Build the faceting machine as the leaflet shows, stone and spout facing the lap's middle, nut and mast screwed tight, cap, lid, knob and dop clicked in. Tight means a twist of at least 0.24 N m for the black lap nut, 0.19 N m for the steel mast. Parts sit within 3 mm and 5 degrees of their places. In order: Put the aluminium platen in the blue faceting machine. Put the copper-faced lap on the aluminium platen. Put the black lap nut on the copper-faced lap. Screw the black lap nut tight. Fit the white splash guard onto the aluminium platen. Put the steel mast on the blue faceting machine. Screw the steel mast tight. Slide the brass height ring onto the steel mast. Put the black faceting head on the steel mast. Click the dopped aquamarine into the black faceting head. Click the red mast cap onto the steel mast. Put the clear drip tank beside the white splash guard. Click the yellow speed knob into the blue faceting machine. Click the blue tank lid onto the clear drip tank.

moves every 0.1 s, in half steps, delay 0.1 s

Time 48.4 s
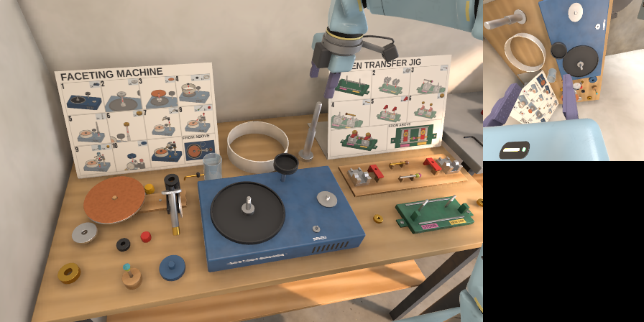C545 R549588381500600500519500402072e576526304

hold
R492504498500498500500
R479512496502494499500
R457526490504488500500
R434540485507480501500
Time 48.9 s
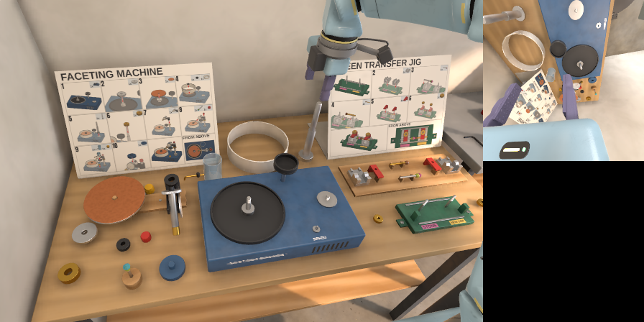C545 R544590379501600501523501403072e575527304

R413552480508474498500
R397558476510472497500
R394562475511470499500
R393562473511468499500
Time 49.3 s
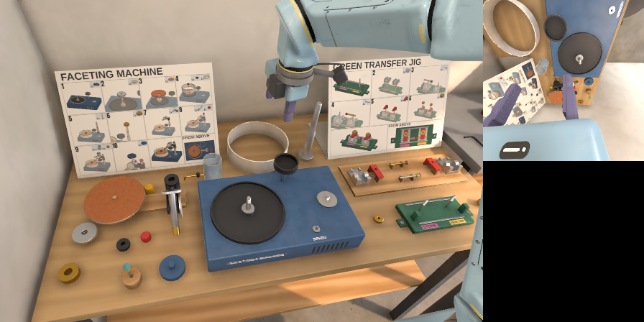C545 R523603375501600508543507410072e567528306

R391562474511468496500
R389562475511470496496
R391560474510470494500
R392560476510468494500
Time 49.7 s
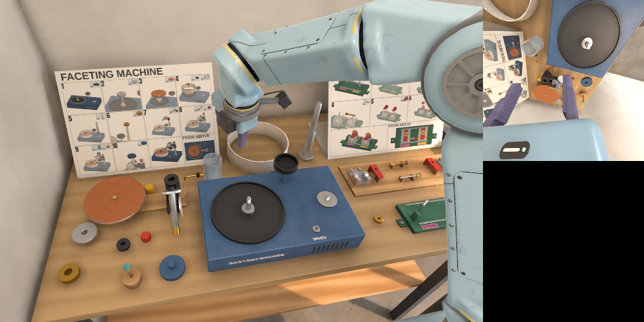C545 R500616369502599516563511423068e554534310

R391560474510470494500
R394560475510470494500
R392562476510470494500
R392562476509470492500
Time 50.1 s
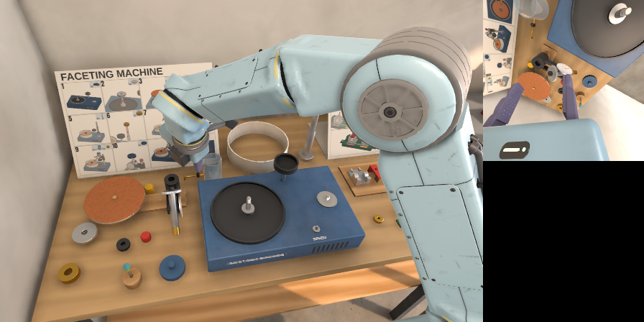C545 R476629363502597524580513441068e537544313

R394560475509470492500
R391562474511470491500
R392562476511470491500
R393562478510470490500
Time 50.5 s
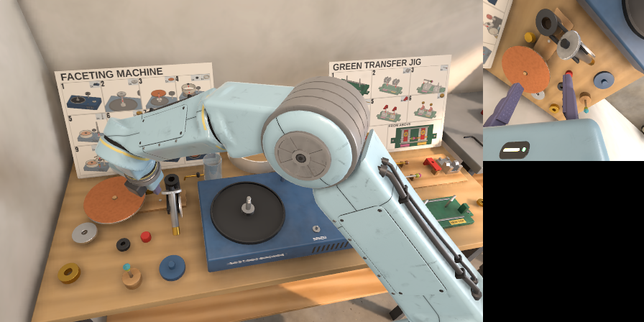C545 R452643358503595531592510462068e518559312

R396562479510472490500
R397566476510472490500
R402566477508474491500
R417560483508478491500
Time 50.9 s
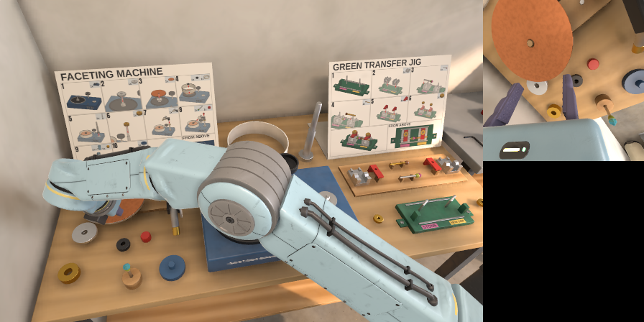C545 R430657352503592538598504482068e501582308

R438548487508482493500
R461532492504488495500
R481516499
R491508500500498500500
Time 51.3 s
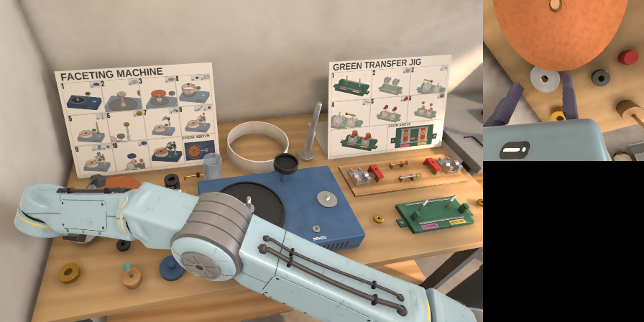C545 R420665350503591542600500492068e494598305

R496502500
hold
hold
hold
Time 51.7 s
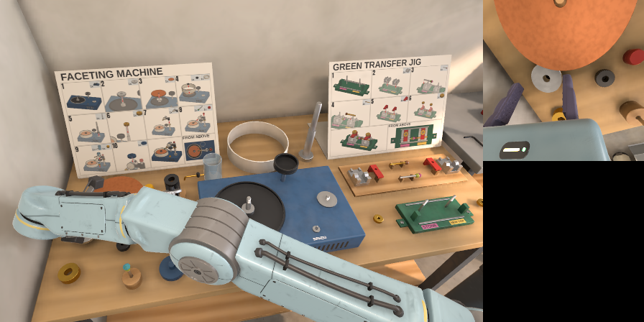C545 R420665350503591542600501492068e494599305

R498506501
R498514501
R498524501
R497530502502498499500
R494534501
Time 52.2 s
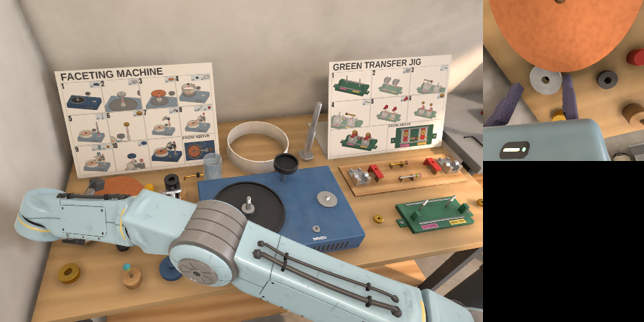C545 R419668350503591542600501492068e493603305

R494526501
R497516502
R497508502500500500478
hold
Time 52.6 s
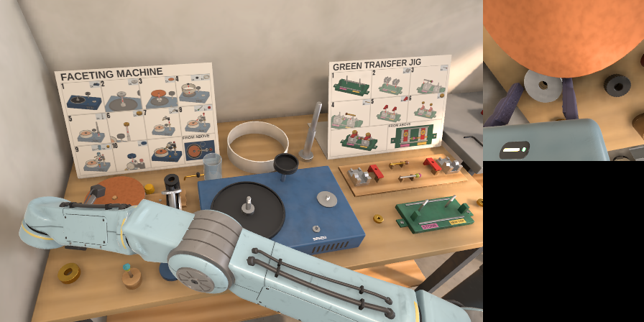C545 R418673351503590543600500493068e492608305

hold
hold
hold
hold
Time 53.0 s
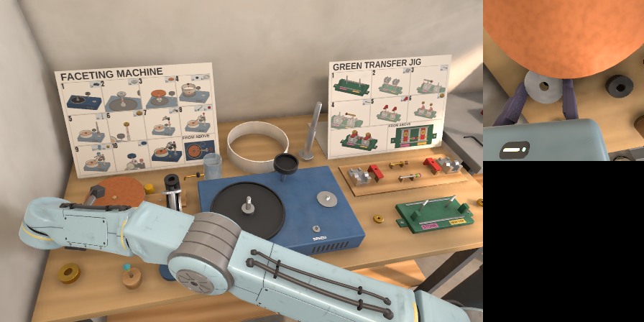C545 R418674351503590543600500493055e492609305

hold
R502496495
R501488490
R501474486
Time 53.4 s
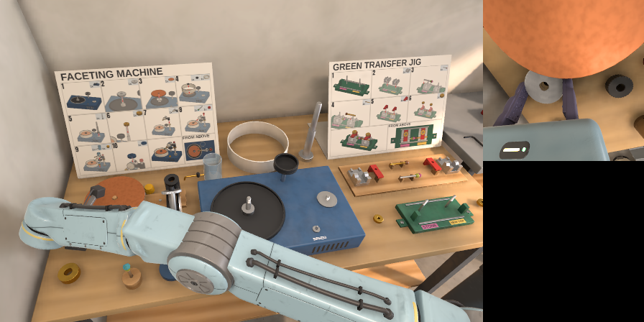C545 R418673350503590542600500493055e492607305

R504458482
R503432480
R505414484
R511402491497504499500
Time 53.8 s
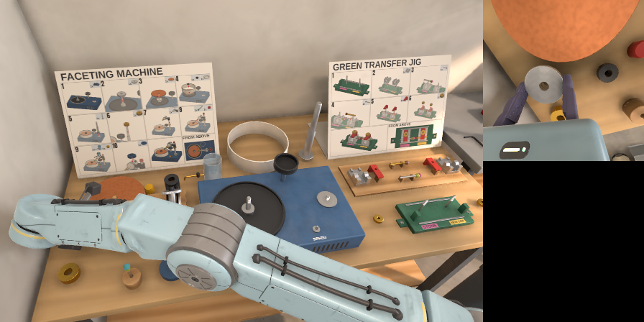C545 R419662346503590543600500493055e494595302

R522400499496510500500
R545418502495522503500e536420512
R569442504493534504500e548408516
R594466508491546505500e556404517
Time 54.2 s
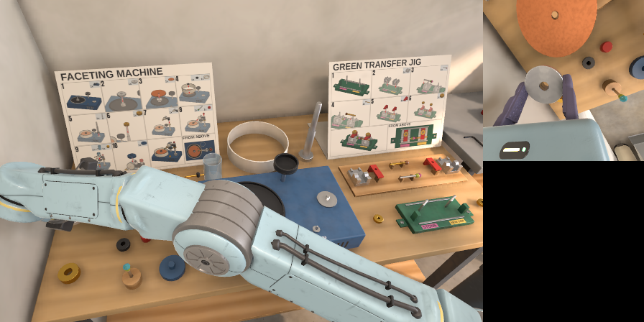C545 R426643346506592539598501481055e501578304

R613484509489556504500e562408516
R622494509489560504500
R622496509492560502500
R625496510495562498500
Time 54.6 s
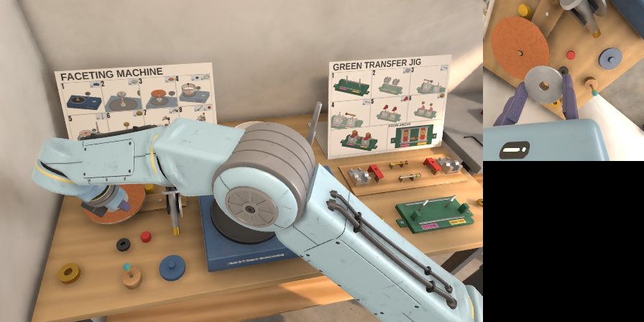C545 R451640348516595527582502443055e515560307

R625496510494562497500
R628496510495564496500
R627496509499564494500
R626496511501562490500
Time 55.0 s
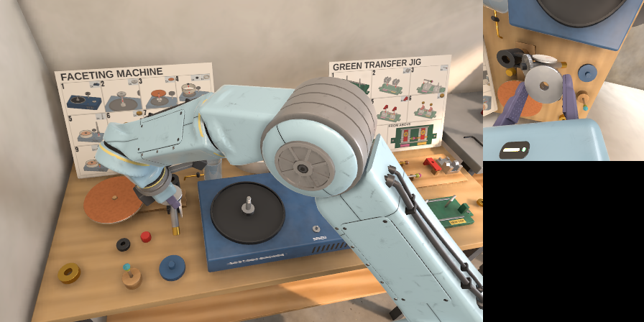C545 R478639350528595514547499412055e527549308

R622496512503560489500
R614500511503556489500
R598504507503548489500
R567512505503534489500
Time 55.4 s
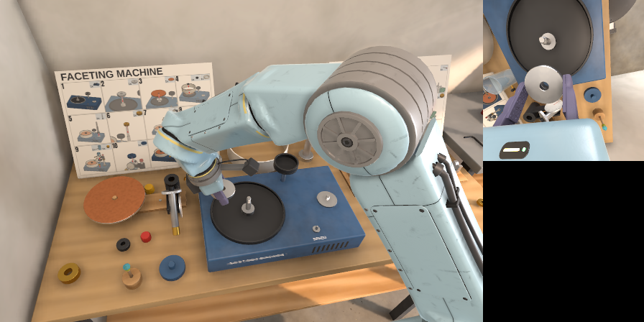C545 R504638352538593501506499400055e535543308

R541516504503520494500
R520516503501510497500
R507512501
hold
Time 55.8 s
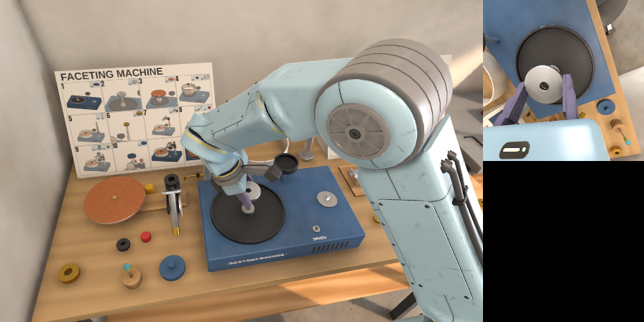C545 R512641352541591497492500400055e535543309

R498502501
hold
hold
R500500500
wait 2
R501500502
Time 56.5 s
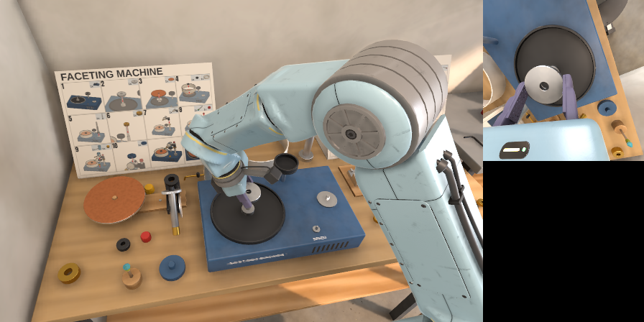C545 R511642352541591497493500400055e535543309

R504502502
R504504502
R503508501
R501510502
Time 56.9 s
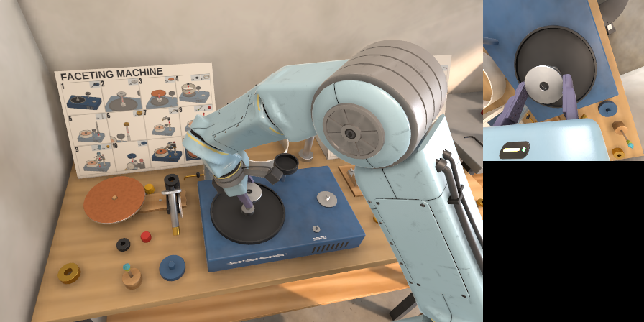C545 R512643353541591497493500400055e535544310

R501512502
R500516500
R499522498
R500522500
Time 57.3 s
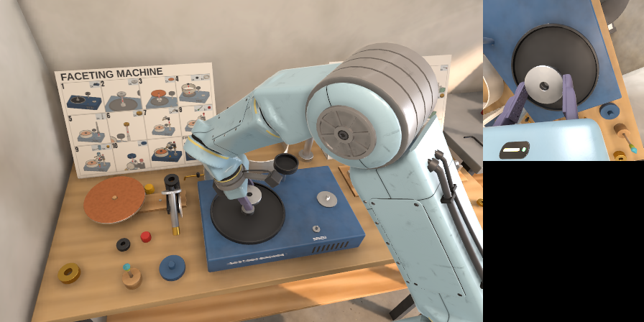C545 R512646353541591497493500400055e533545311

R500518500
R500512500
R500508500
hold
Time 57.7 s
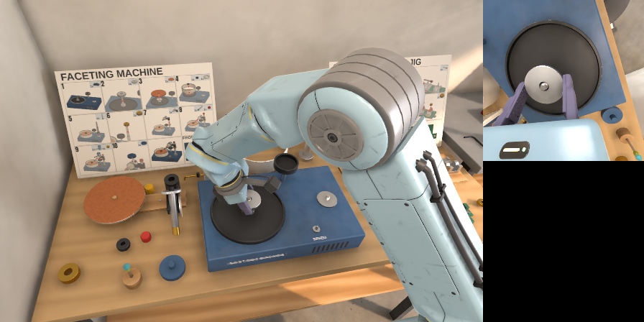C545 R512649353541591497493500400055e532547312

hold
hold
R500506500
R500514500
R500518500
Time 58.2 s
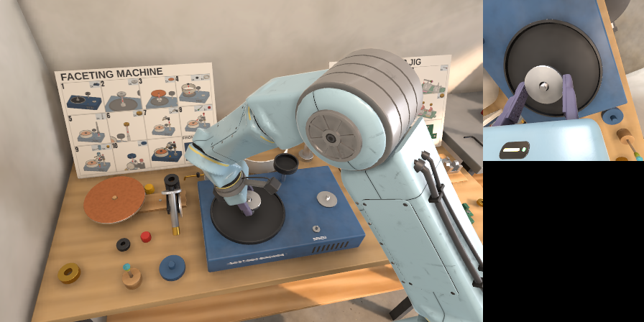C545 R512651353541591497493500400055e531547312

R498518501
R498512501
R500508500500498500512
hold
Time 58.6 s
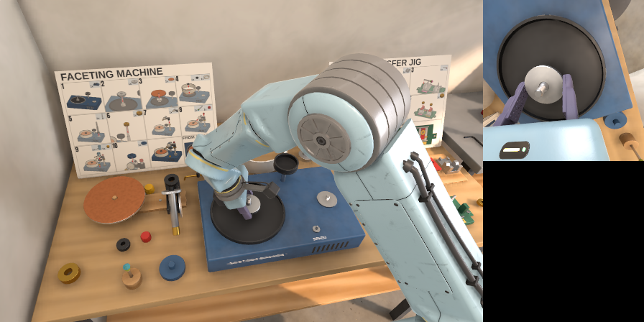C545 R512654353541591497493500400056e530549313

hold
hold
hold
R500498500
R499494498
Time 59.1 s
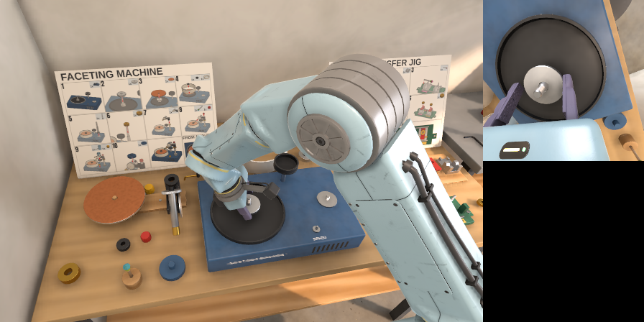C545 R512654353541591497493500400067e530549313

R498482497
R495472496503500501500
R480466497508498502500
R458468499516496505500
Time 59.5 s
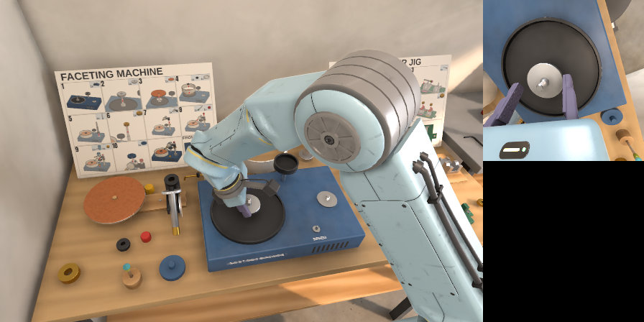C545 R510649352541591500494503400067e532546310

R428478499527494508500
R408490499536490512500
R389502499543488515500
R380508499547488515460
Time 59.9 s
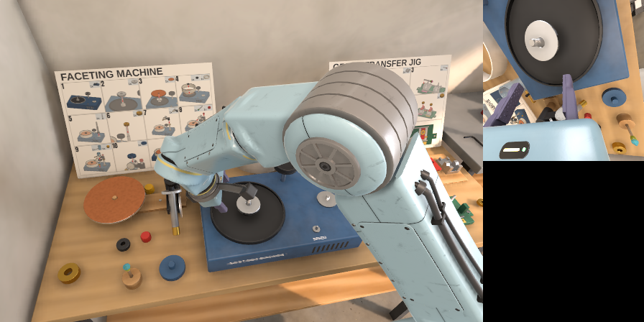C545 R491646352532591526499527404067e524548300

R377508498549488514460
R377508498549486514460
R377506498549486514465
R375506499549488514500e430574434
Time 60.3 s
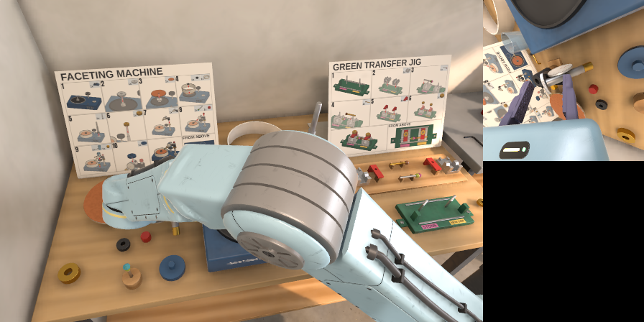C545 R465647352520578559504560420035e509559286

R379508497549488514500e432588437
R377512498551488513500e431606436
R380514495550488511500e435620442
R380516495550488511500e440632456
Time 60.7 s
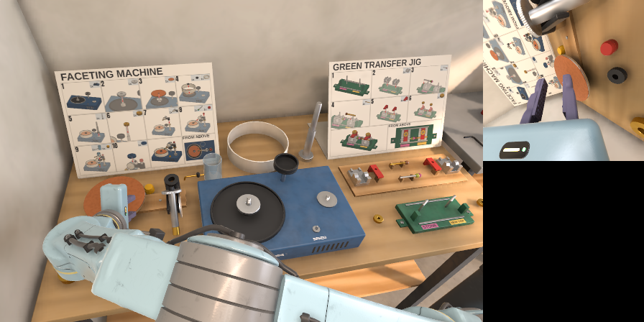C545 R438649352507553584503584446026e495580273

R394516496544490509500
R409516498539492508500
R437512499528494505500
R465506499518496504500
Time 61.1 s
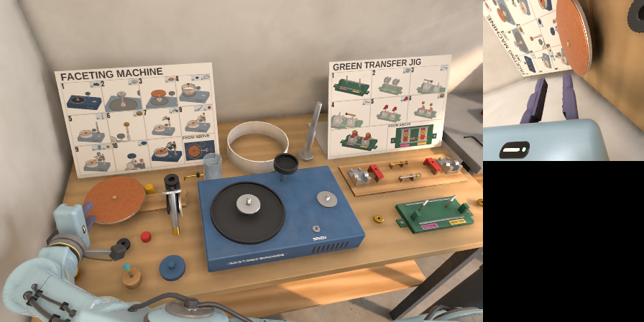C545 R419652350500529596501596471026e487605271

R484502500
R491504500
R497502502503500501500
hold
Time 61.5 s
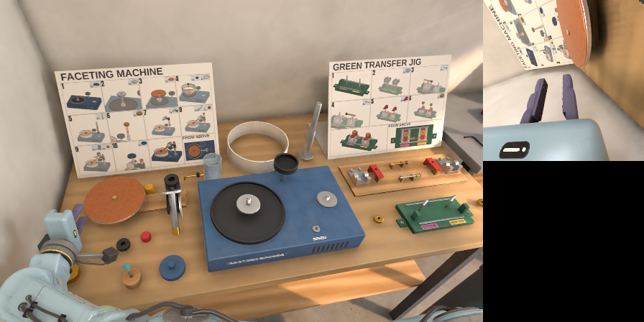C545 R416652350498524597500597476026e487610271

hold
hold
R501508502
R499520503
R498538505
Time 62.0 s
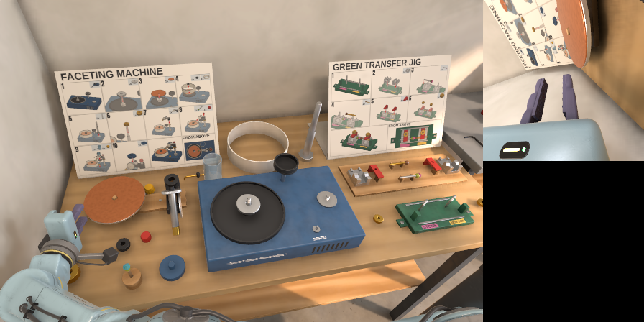C545 R416653351498524597500597476026e486611272

R498548508500498500500
R496550514
R496542518
R497530527502500499500
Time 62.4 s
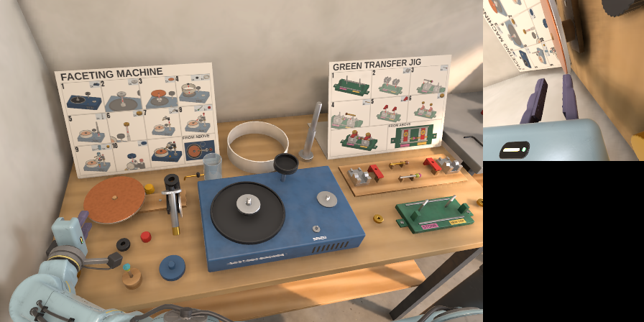C545 R416663353498524597500597476026e486620275

R499518535
R501506534
R500500528500500500492
R498492517
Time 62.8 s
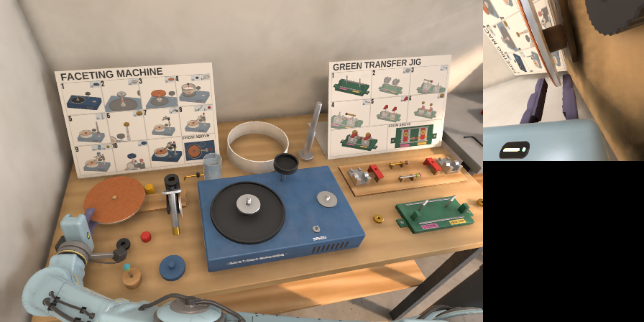C545 R415666360498523597500597477025e486624281

R499486510500500500491
R500480504
R500480504
R500484504
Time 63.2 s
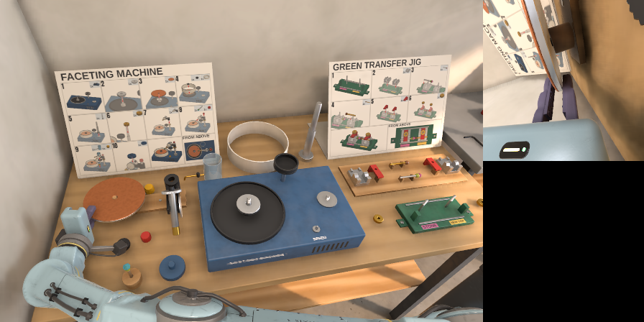C545 R415663362498523597500597477013e486622282

R501488502
hold
R500498500
R500500500500500500486
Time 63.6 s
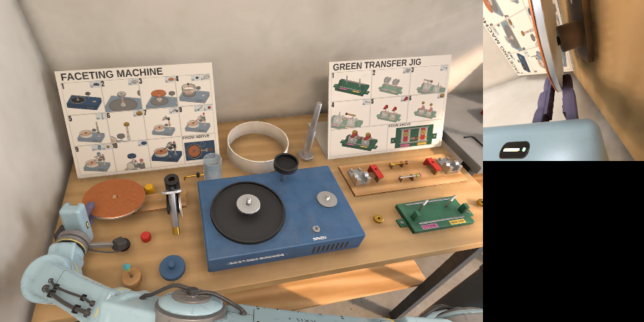C545 R415661362498523597500597477013e486621282

hold
hold
hold
hold
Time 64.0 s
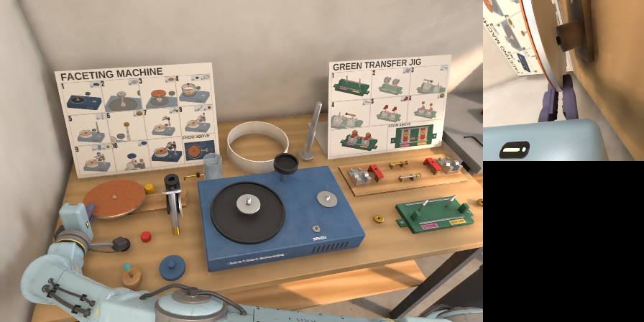C545 R415661362498523597500597477007e486621282

hold
R500500500
R500496500
R500490500
R499478498
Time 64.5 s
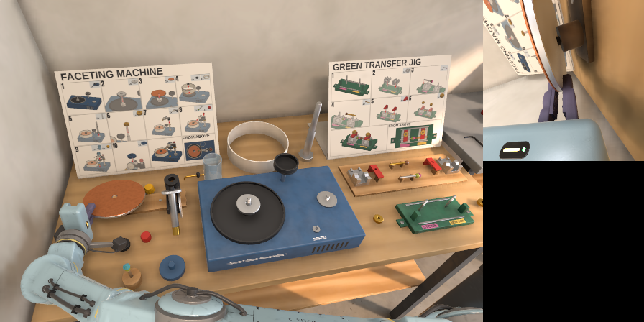C545 R415661362498523597500597477007e486620282

R502462495502498499500
R506444485504494500500
R509428474507490501500
R511410459510486501500
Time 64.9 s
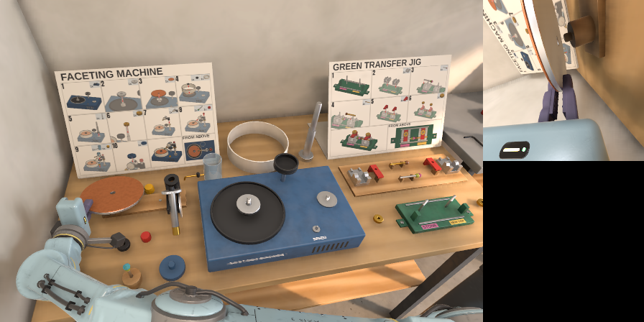C545 R416653360495524597500597476007e487608275

R514400451512484500500
R515404450512486500500
R516418459512488500500
R511440471509490500500
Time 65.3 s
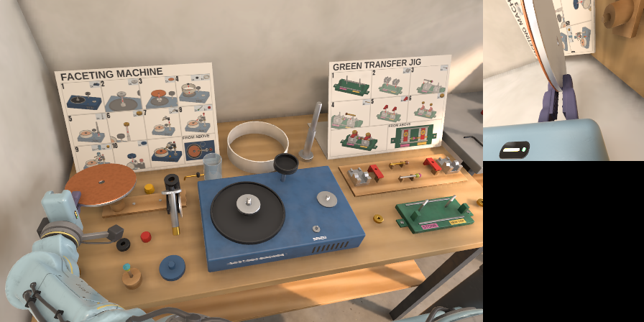C545 R419633350483518597501598482007e492591260

R507460480507494501500
R502482492
hold
R500498500503500498500
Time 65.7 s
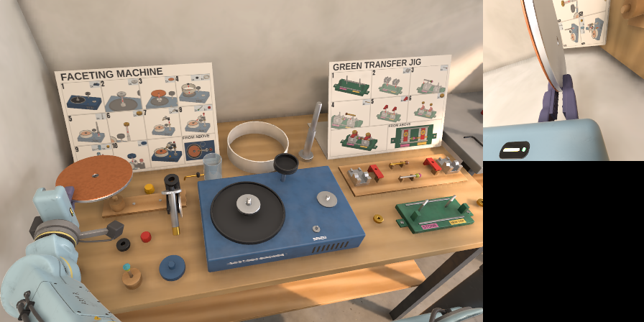C545 R420626347479515597501599485007e493587256

R500498500
hold
B495500500
B485500500
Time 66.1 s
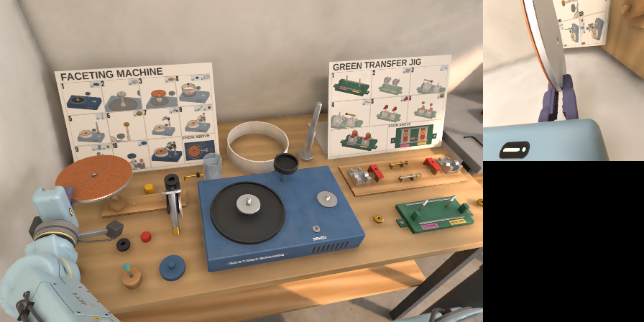C545 R420627347479514597501599485007e494587257

R503496501504500500500 B473500500
B463500500
B455500500
R502496499 B448500500
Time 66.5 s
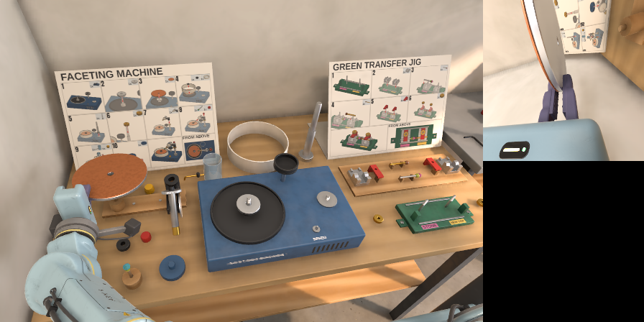C545 R432627349479514597501599486007e508588259

B441500500
B437500500
B436500500
B436500500
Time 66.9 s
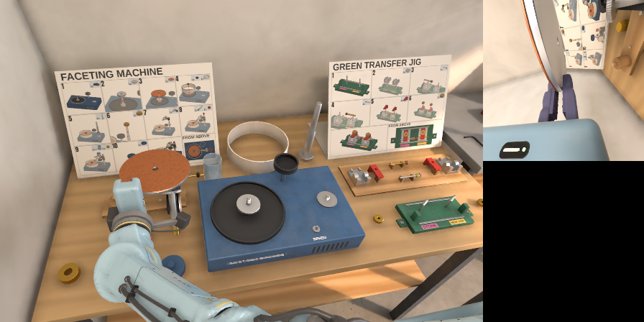C545 R458626354479514597501599486007e534588264

B436500500
B441500499
B447500499
B453500500
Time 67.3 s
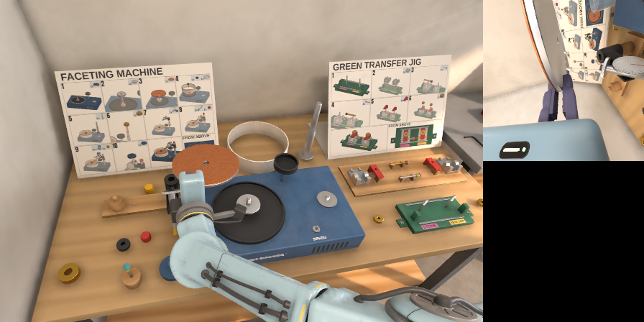C545 R485627359480514597501599486007e560588269

B460500500
B470500500
B481500500
B492500500
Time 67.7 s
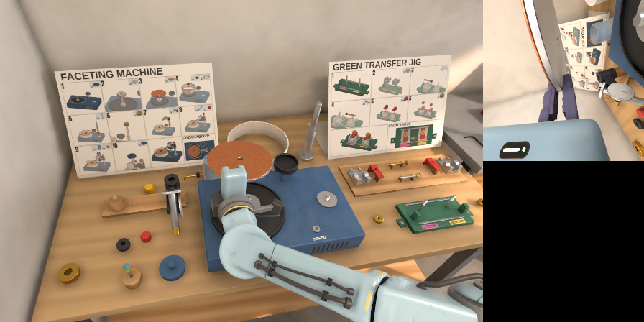C545 R500626362480514597501599486007e574588271

hold
hold
hold
hold
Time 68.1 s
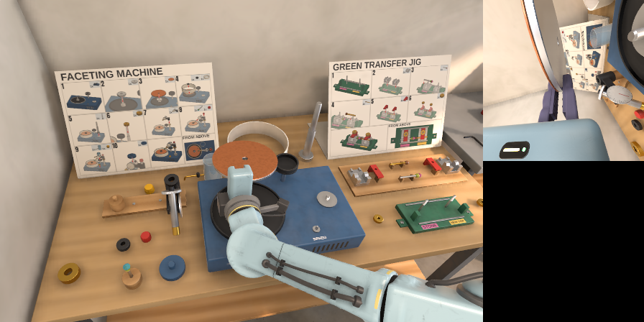C545 R501627362480514597501599486007e574588271

R504504491504498500500
R507512480507494501500
R512524464512488500500
R516534452516486500500
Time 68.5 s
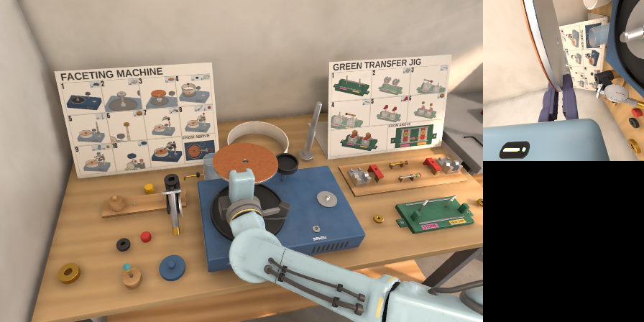C545 R502629359476511596500599488007e575590265

R519542443517486502500
R517542449515486503500
R516540463512490500500
R510530478509496500500
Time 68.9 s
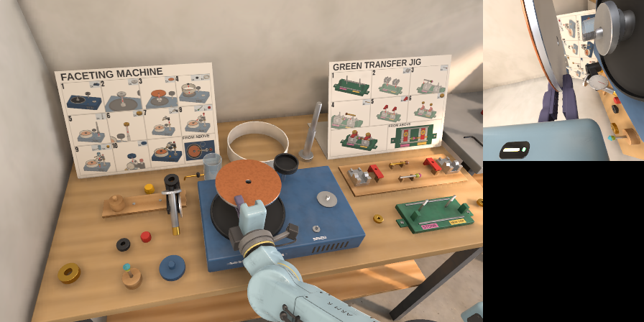C545 R506638348465502594500600498007e576600250

R504516491
R501508497
hold
R501500502
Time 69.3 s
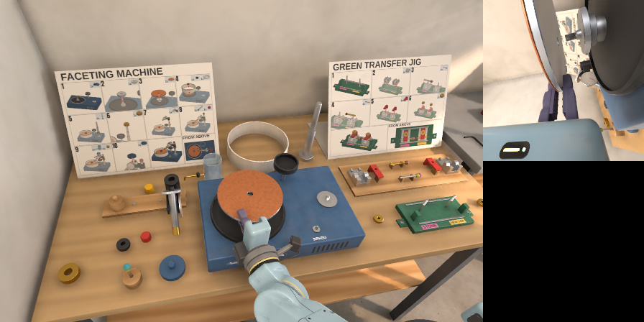C545 R507642346465500594500600500007e576603249

R501498502504498500500
hold
R500498500
hold
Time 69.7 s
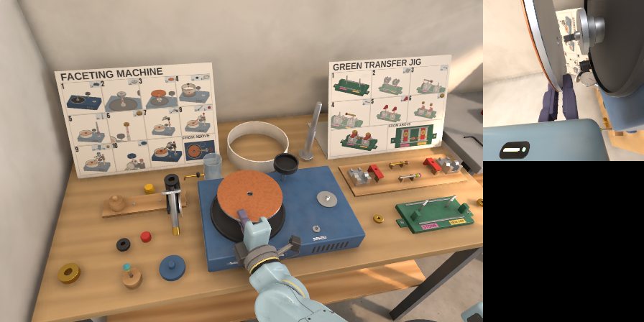C545 R507642346464500593499600500007e576604249

hold
hold
hold
R500496500
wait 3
R501498502501500497500
R501500502498500497500
R501504502498502497500
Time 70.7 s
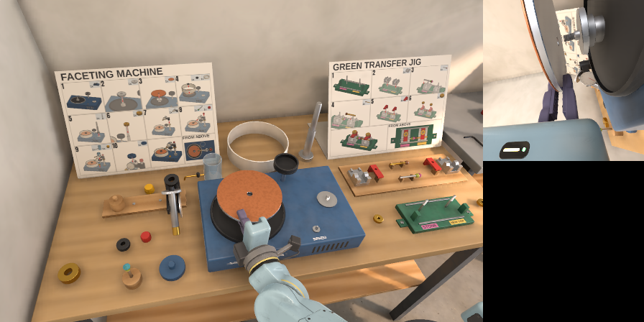C545 R506642347464501593500600499007e576603249

R501508502
R500510500502500499500
R500512500
R500514500
